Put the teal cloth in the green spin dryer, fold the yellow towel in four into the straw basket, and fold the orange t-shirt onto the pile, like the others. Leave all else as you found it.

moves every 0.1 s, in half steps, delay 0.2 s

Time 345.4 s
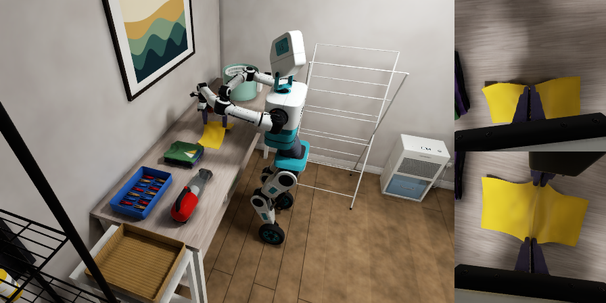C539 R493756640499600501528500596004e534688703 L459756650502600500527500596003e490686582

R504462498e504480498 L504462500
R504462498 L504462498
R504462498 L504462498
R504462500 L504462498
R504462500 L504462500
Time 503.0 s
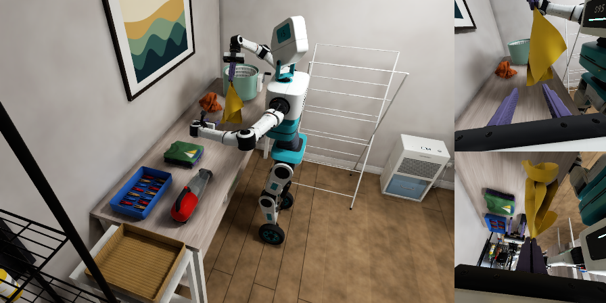C539 R502674639485567427598500480002e560663735 L476720598528534590595500470060e520684499

R483500507500508500500 L494496504500492500500
R479502509500510500500 L492496503500492500500
R477502510500510500500 L490494505500492500494
R473502512500512500500 L487492507500490500500
R469502514502514500500 L486492505500488500492
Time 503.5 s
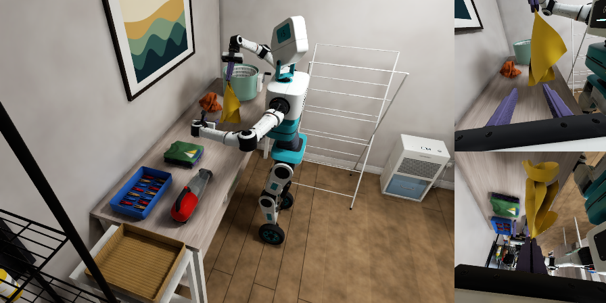C539 R497674641480567429596500472002e560662735 L474719600522534591597500476063e521684498

R467502516502516500500 L486492505500488500500
R467502514500516500500 L486492505500488500500
R467502516500516500500 L485492507500488500500
R467502516500516500500 L485492507500488502500
R467502516502516500500 L485494507500488502500
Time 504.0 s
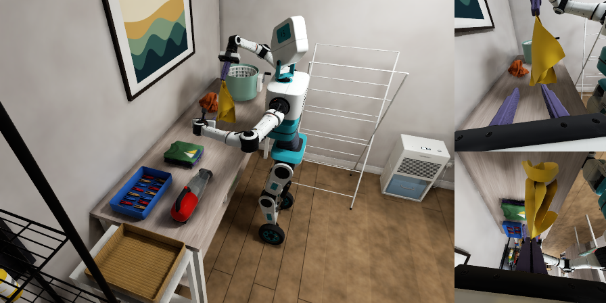C539 R488675645470568433591499459002e560661734 L470717601512534593599500487055e524685497

R467502516502514500500 L487494507500486500497
R467502516500514500500 L487492509500486500500
R467502516500516500500 L487492513500488500506
R467502516500516500500e498488494 L487494515500488500500
R467504514500514500500e500488494 L489494517500486500500
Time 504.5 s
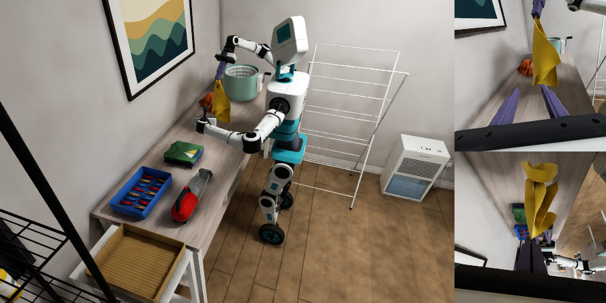C539 R479675650461568438585500447002e559660733 L466715604501534594600500499055e526685495

R467504514502514500500 L489494519500486500500
R467502516502514500500 L490494521500486500500
R467502516500514500500 L492494524502486500500
R467504514500516500500 L492494526502484500500
R467504514500516502500 L492494528500484500500
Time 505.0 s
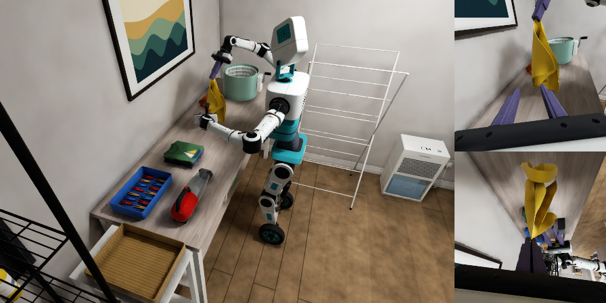C539 R470676654454569444577499436002e558658731 L463713609488534593599500512051e526685495

R467504514500514500500 L492494530500484500500
R467504516500514500500 L492496530500486500500e489486509
R467504514502514500500e499474486 L492496530500486500500
R467504514502514500500e505462480 L494494530500484500500
R469502514500512500500e508460478 L494496528500486500500
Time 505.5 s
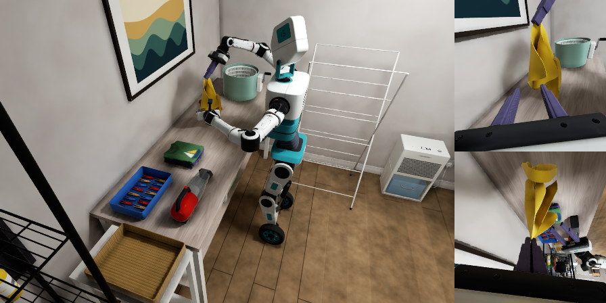C539 R461678657447569451567499426002e557655728 L461712617475534591596500526051e523683497

R471502512500512500500e505466480 L492496524500486500500
R475502512500512500500e503472482 L494496522500488500500
R479504511500510500500e501478484 L495496520500490500500
R481502509500508502500e501478484 L497496516500492500500
R483500507502506502500e501484486 L497498514500494500500
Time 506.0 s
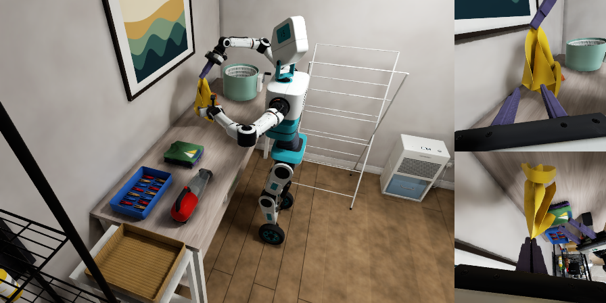C539 R453679661442569457559499419002e558647723 L459710625464534587592501538051e519677500

R490500505502506500500e499490490 L497498510500494498500
R492500503e499492492 L498498506e494506504
R494502504500502500500e500494496 L500498504500498500500
L500502500500498500500
hold
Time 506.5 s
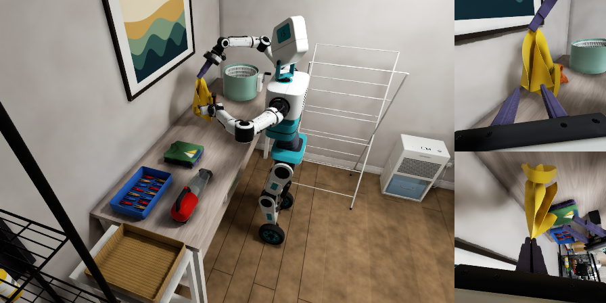C539 R450679662440569460556500417002e558644720 L459710627461534585591500542051e517675502

L500500500
hold
hold
hold
hold
hold
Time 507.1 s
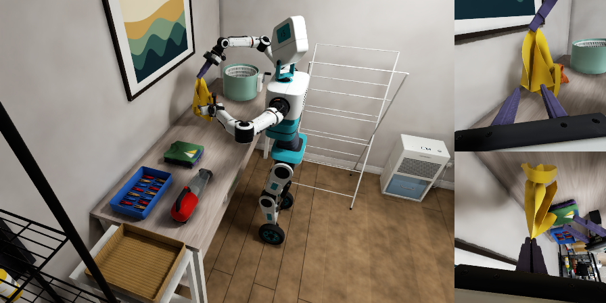C539 R450679662440569460556500417002e558644720 L459710627461534585591500542051e517676502

hold
L498502504502498502500
L495502508506498504503
L495504510510496505500
L493506510512496505500
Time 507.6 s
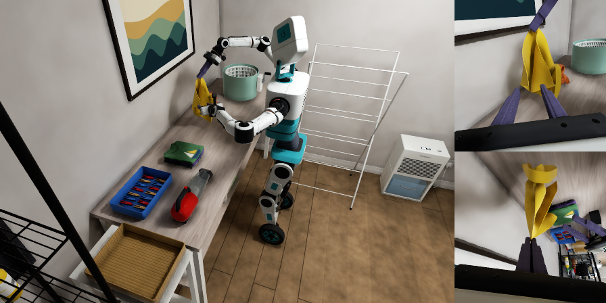C539 R450679662440569460556500417002e558644720 L459710628459532586591501543051e516677502

L493506512512496507500
L491504511512494507497
L493504514512496507500
L493502512512496507493e497556508
L495502512512496507500e501566508
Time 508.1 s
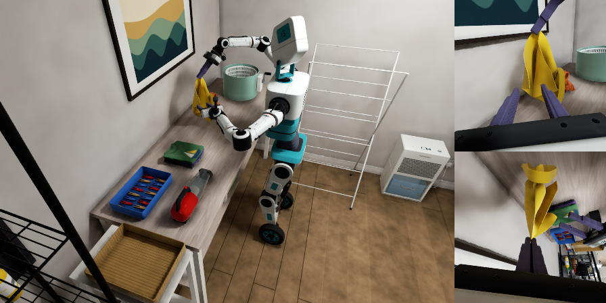C539 R450679662440569460556500417002e558644720 L457712631454520587589501546050e515689503

L495502510510496505500e505574510
L493502510510496505500e509580513
L493504510512494507500e515586517
L491504509514494507500e519588521
L489504509514494507503e520586529
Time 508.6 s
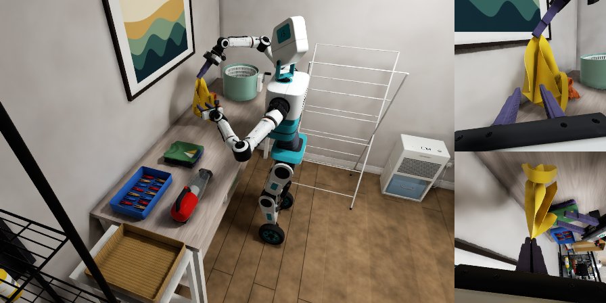C539 R450679662440569460556500417002e558644720 L455712634450509586587501550047e516709506

R500500500 L489504509512494507497e522582530
L491504511512494507500e522574534
L489504517510496505491e515562537
L482500525e499544540
L480498529502498500497
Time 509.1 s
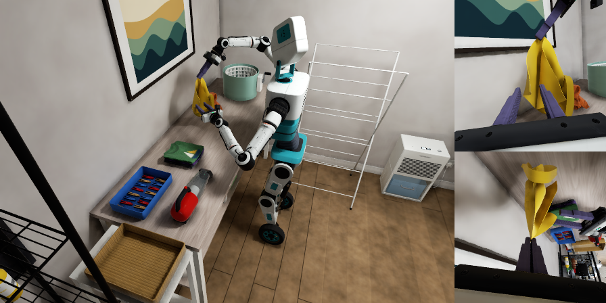C539 R450679662440569460556500417002e558644720 L453713637446497584584500554039e522729514

L482500525
L489500517
hold
L500500502
hold
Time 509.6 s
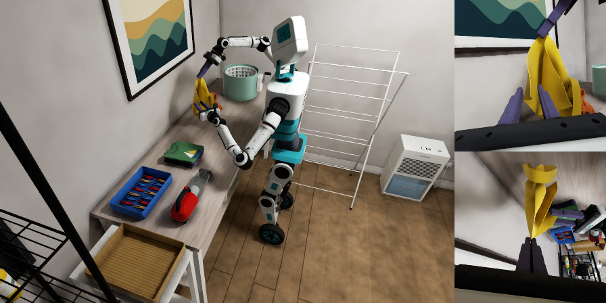C539 R450679662440569460556500417002e558644720 L449713642445496584584500555036e519733521

hold
L500500500500500500464
hold
hold
hold
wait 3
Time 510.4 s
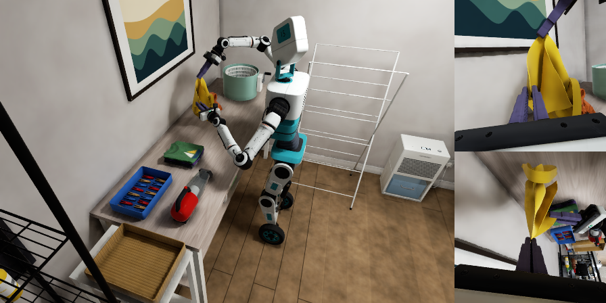C539 R450679662440569460556500417002e558644720 L449713643445496584584500555002e519733521

hold
hold
B493500500
B480500500
B466500500
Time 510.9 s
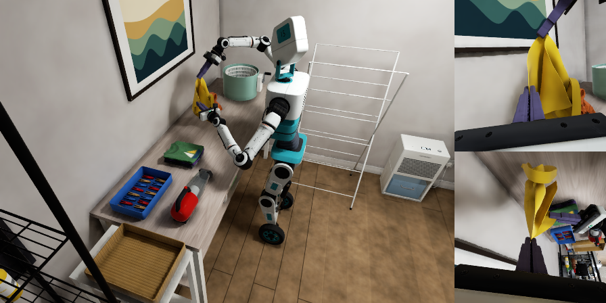C539 R450679662440570460556500417002e559644720 L449714642445497584584500555002e519733521

B458500500
B460500500
B472500500
B488500500
hold
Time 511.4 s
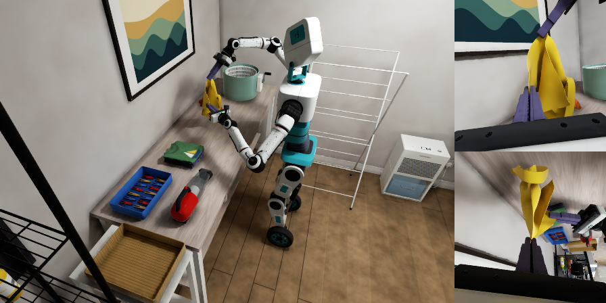C539 R470678655440569460556500417002e576644714 L469713635445496584584500555002e537734514

hold
hold
hold
hold
hold
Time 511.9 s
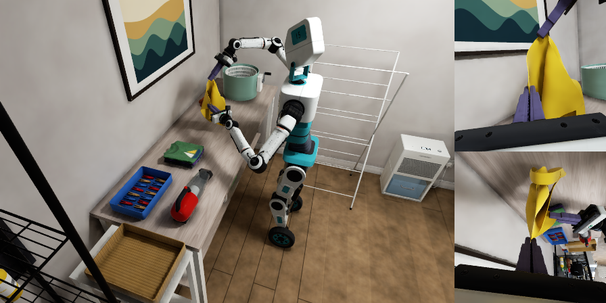C539 R469679655440569460556500417002e576644713 L467713636445496584584500555002e537733514

hold
hold
hold
hold
hold
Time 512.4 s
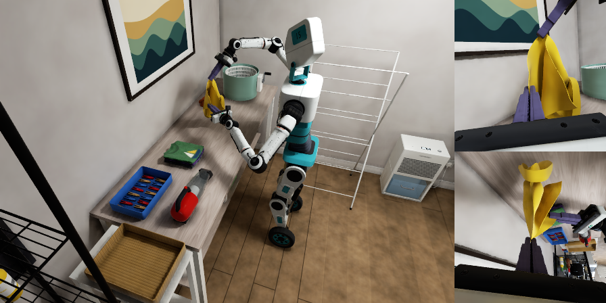C539 R469679655440569460556500417002e576644713 L468713636445496584584500555002e537733514

hold
hold
hold
hold
hold
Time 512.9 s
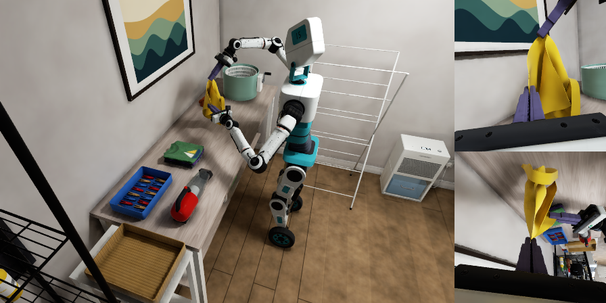C539 R469679655440569460556500417002e576644713 L468713636445496584584500555002e537733514

hold
hold
hold
hold
hold
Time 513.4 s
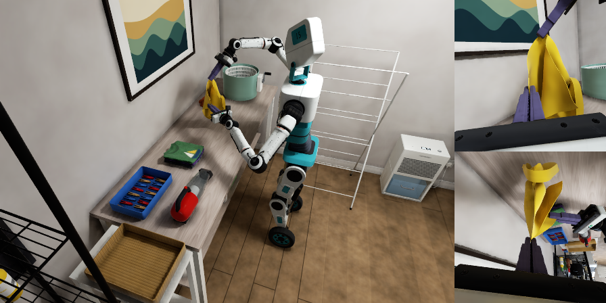C539 R469679655440569460556500417002e576644713 L468713636445496584584500555002e537733514

hold
hold
hold
hold
hold
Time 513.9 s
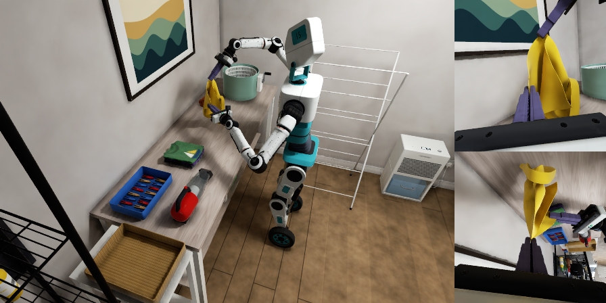C539 R469679655440569460556500417002e576644713 L468713636445496584584500555002e537733514

hold
hold
hold
hold
hold
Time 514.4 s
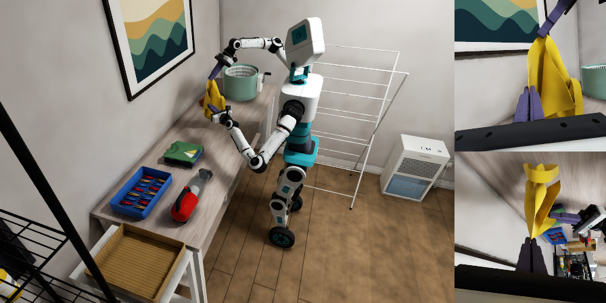C539 R469679655440569460556500417002e576644713 L468713636445496584584500555002e537733514

hold
hold
hold
hold
hold
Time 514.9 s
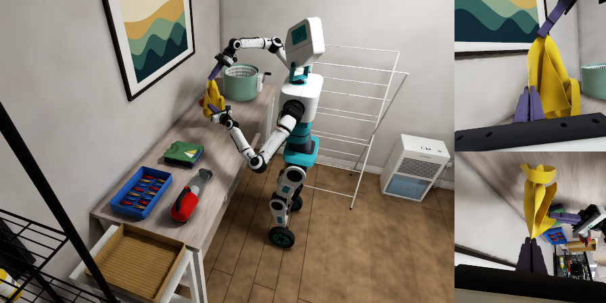C539 R469679655440569460556500417002e576644713 L468713636445496584584500555002e537733514

hold
hold
hold
hold
hold
